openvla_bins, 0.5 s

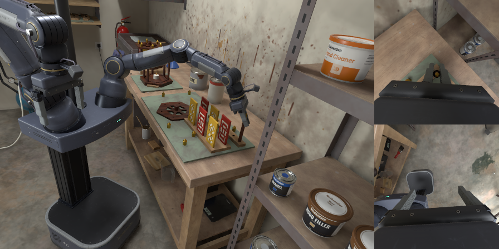R -355 -36 694, -10 85 51, -46 42 -79, 110. L 272 -8 1103, 38 87 31, -37 45 -81, 15. Base. Camera 1546, 10 -85 -51

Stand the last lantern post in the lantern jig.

128 128 128 128 128 128 255 124 101 125 129 123 125 0 128 128 128
